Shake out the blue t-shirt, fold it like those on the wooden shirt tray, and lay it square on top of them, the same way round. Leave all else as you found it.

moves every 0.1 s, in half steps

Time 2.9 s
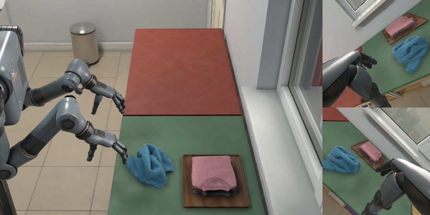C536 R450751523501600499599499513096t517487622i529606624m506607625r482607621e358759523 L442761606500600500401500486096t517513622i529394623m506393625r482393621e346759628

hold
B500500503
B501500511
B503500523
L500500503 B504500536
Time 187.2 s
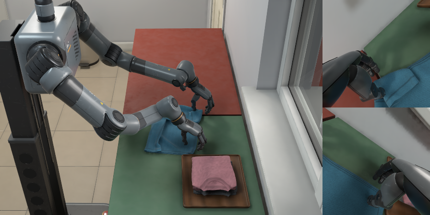C536 R532802598500600500598500478042t516518624i526576625m506576624r485576621e454726536 L545801661489599501401489511041t516482624i526424625m506424625r485424621e440738684

R501518501500498500500 L499518499
R499514501 L499512499
R499508499 L500506500
hold
hold
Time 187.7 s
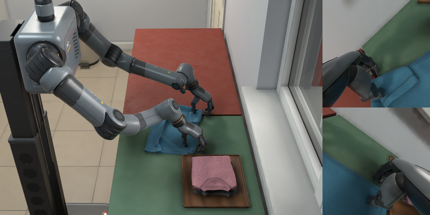C536 R533804599500600500598500479042t516518624i526576625m506576624r485576621e454726537 L545804660489599501401489511041t516482624i526424625m506424625r485424621e440739683

hold
Rt501499500
Rt501501500i500499500r500496500 Lt500497500i500501500r500505500
R501504499t501506500i500497500m500499500r501494500 L503500500499500499500t501493499i500503500m500502500r501506500
Rt500502500m500498500r500498500 Lt500496500i500505500m500505500r500504500
Rt500505500i500496500m500495500r500498500 L503502500500500497500t501494499m500502500r500503500
Rt500505500i499495500r500497500 L504502499t500500501i500502500m500502500r500502500
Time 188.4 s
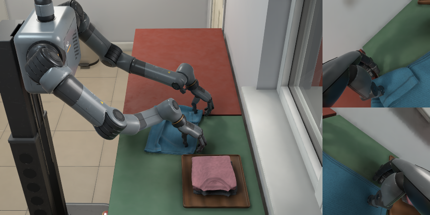C536 R533804599500600500598500479038t516518624i526573625m506574624r485572621e454726538 L545804660491600501401491511032t517477623i526429625m506428625r485430621e440739683

Rm500495500 L506500497500500497500t500501500i500501500m500501500r500503500
Rt501506500i499494500m500495500r500495500 Lt500495499i500504499m500503499r500504500
Rt501506500m500495500r500496500 L504502499499500499500t500498500i500502500m500502500r500502500
Rt501503500i500495500m500495500r500495500 L506502500500500497500t500496500i500504500m500505500r500504500
Rt501501500m500495500r500496500 L506500500500500497500t500498501i500503501
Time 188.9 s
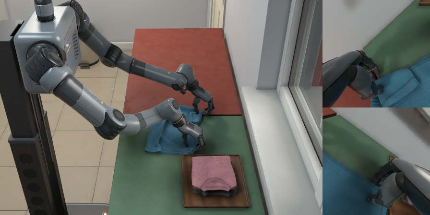C536 R533804599500600500598500479029t516521624i525565625m506567624r486566621e454726538 L546804660493600501401493511026t517474623i525432625m506430624r486434621e440739683

Ri500495500m500495500r500495500 Lt500497500i500504500m500505500r500505500
R503504497m500495500 L503502500500500497500t500496500i500505500m500505500
Rt501515497i500494498m500498499r500495500 L506502500t500495500i499506500m500505500r500505500
Rt502526494i499489496m500496498r500495500 L506500500499500499500m500505500
Rt503533490i499486494m500494497 L504500499499500499500t500496500i499506500m500505500r500505500
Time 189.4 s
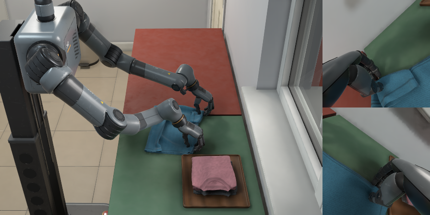C536 R533804598500600500598500479012t517530622i524557623m506560624r486559621e454726538 L547804660495600500401495511013t517468624i525439625m506438624r486441621e440739683

Ri499489496r500497500 L503500500500500497500t500495500i499506500m500505500r500505500
Ri499491497m500495499r500497500 L503500500t500495500i499506500m500505500r500505500
Ri499490497r500497500 Lt500495500i499507500m500505500r500505500
Rt503514494i499489496m500496499r500497500 Lt500495500i499507499m500505500r500506500
Rt503516494i499488496m500495499r500496500 Lt500495500i499507499m500505500r501506500
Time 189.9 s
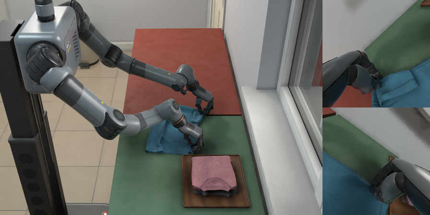C536 R533805598500600500598500479000t517541620i524553623m506556623r487554621e454726538 L548804660496600500401496511000t517463624i524447626m506446625r487448621e440739683

Rm500495499 Lt500494500m500505500
Rt503517493i499487495m500494498 Lt500492499m500506499
Rt503518493i499486495m500493498r500498500 Lt501489497i499506498m500503499
Rr500498500 Lt502477492i499512495m500506497
Rt503519492 L500500500t503476491i499513495m500507497
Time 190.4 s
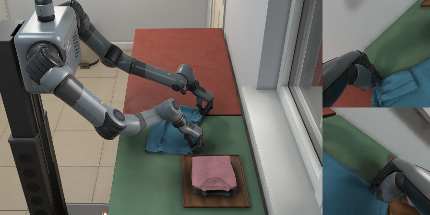C536 R533804598500600500598500479000t517540621i524552624m506554624r487550621e454726538 L548804660496600500401496511000t517460625i524452624m506448626r487452621e440739683

R500502500t503520491i499485494m500493497r500498500 L500494500499502499500t502485494i500503498m500504497r500497500
Rt503521491r500498500 L500490500500504497500t501495497i500498500m500501498r500496500
Rm500493497 L501488501501504499500t501505499i501489500m500493499r499491500
Ri499485493m500493497 L500490500500506500500t501501499i500496500m500499499r500495500
Rt504522491 L501490499499506499500t501507500i501490501m500493500r499493500
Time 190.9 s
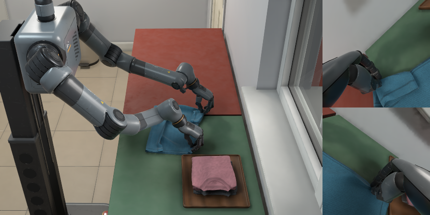C536 R533804598500600500598500479000t516540622i524551624m506553624r487548621e454726538 L548801660497600500401497515000t517462623i524445624m506444625r487445621e440739684

Rm500492497 L500494500499504499500t500504500i500496500m500497500
L500498500499504499500t500509500i501491500m500491500r499492500
Rt504522490i499484493 L499500499500506500500t500503500i500498500m500497500r500496500
L500500500500508500500t500507500i501493500m500493500r499492500
Rm500492496 L501498499500508500500t500503500i500497500m500497500r500496500
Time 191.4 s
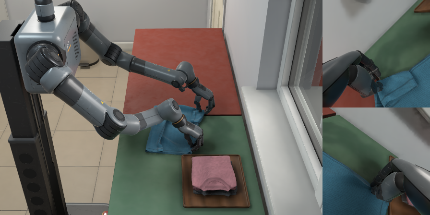C536 R533804598500600500598500479000t516541622i524552625m506553624r487548621e454726538 L548801660498600500402498520015t517469623i525437625m506437625r486437621e440738686

Ri499483493 L500498500500506500500t500508500i501492500m500492500r499492500
L499498499500506497500t500503500i500497500m500498500r500498500
Rt504523490m500492496 L499500499499506499500t500508500i501493500m500493500r499493500
L500502497500506500500t500503500i500497500m500498500r500497500
L501500499500506500500t500508500i501493500m500493500r499493500
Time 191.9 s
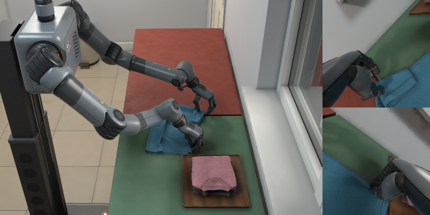C536 R533804598500600500598500479000t516541622i524550625m506552624r487548621e454726538 L548801660499600500403499526032t517477623i526429625m506429625r485428621e440738687

Rm500491496 L500500500500506500500t500503500i500498500m500498500r500498500
L500498500500508500500t500507500i501493500m500493500r499493500
Ri499483492 L501498499500508500500t500503500i500498500m500497500r500498500
Rt504524489 L501500499499506499500t500507500i501493500m500493500r499493500
L500502497499506499500t500503500i500498500m500498500r500498500
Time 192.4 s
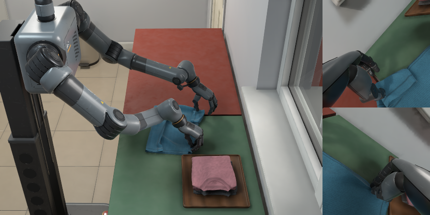C536 R533804598500600500598500479000t516541622i524550625m506552624r487548621e454726538 L548800659500600500405500532045t517484623i526422625m506422625r485422621e440737688

L499506499t500506500i501494500m500494500r499494500
L499512499t500502500i500498500m500498500r500498500
L499520499t500505500i500495500m500495500r500495500
L500520497
hold
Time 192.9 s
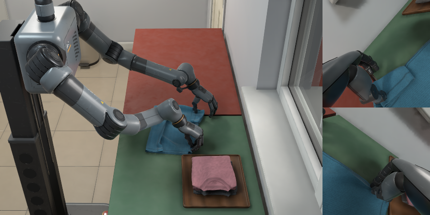C536 R533804598500600500598500479000t516541622i524550625m506552624r487548621e454726538 L548804659500600499406500534058t517490623i527416625m506416625r484416621e441737687

hold
hold
L501502501t500498500r500503500
L506502500t500493500i500503500m500502500r501506500
L506500497t500496500i500502500r500502500
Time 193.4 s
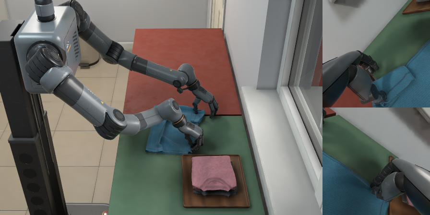C536 R533804598500600500598500479000t516541622i524550625m506552624r487548621e454726538 L549804659500600500406500534056t517488623i527416625m506416625r484419621e441737686

L506500497t500495500i500505500m500505500r500505500
L506500497t500496500i500505500m500505500
L506500497i500505500m500505500r500505500
L506500497t500496500i500505500m500505500r500504500
L506500497t500496500i500505500m500505500r500505500
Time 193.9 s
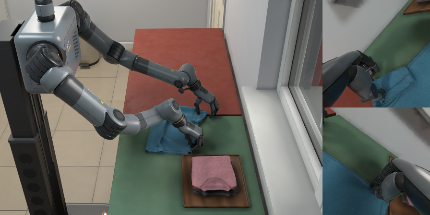C536 R533804598500600500598500479000t516541622i524550625m506552624r487548621e454726538 L550804658500600500406500534044t517484623i526423625m506423625r485424621e443736685

L506500497t500496500i500505500m500505500
L506502497t500496500i500505500m500505500r500505500
L507502499t500496500i500505500m500505500
L507500499t500496500i500505500m500505500r500505500
L506500497t500495500i500504500m500505500
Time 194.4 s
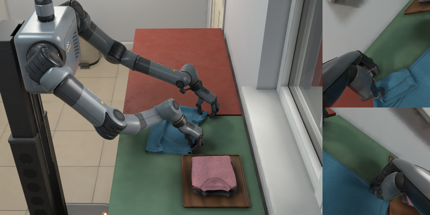C536 R533804598500600500598500479000t516541622i524550625m506552624r487548621e454726538 L552804658500600500406500534032t517480624i526431625m506431625r485431621e445735684

L504500499t500495500m500503500
Lt500495500
Lt500498500i500501500m500501500r500503500
L500502500t501495499i500504499m500503499r501507500
Lt500498500i500501500m500501500r500502500
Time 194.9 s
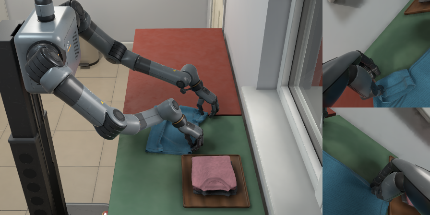C536 R533804598500600500598500479000t516541622i524550625m506552624r487548621e454726538 L552805658500600500406500534024t517475623i525435624m506434624r486436621e445735684

Lt500497500r500499500
L501502499t500497500i500501500m500501500r500502500
L501504499t500498500i500501500m500501500r500499500
L500506500t500496499r500503500
Lt500498500i500499500m500499500r500498500
Lt500496500i500501500m500501500r500500499
Lr500504500
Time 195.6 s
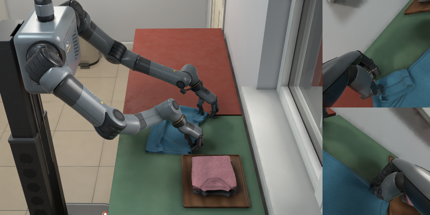C536 R533804598500600500598500479000t516541622i524551625m506552624r487548621e454726538 L552805657500600500406500534022t516474624i525435624m506435624r486436621e445735684

L501506499t501491498i500504499m500503499
Lt501496499i500501500m500501500r500501500
Lt501492498i500502499r500502500
Lt500501501i500500501m500501501r500499500
Lt501497500m500501500r500502500
Lt501491498i500503499m500502499
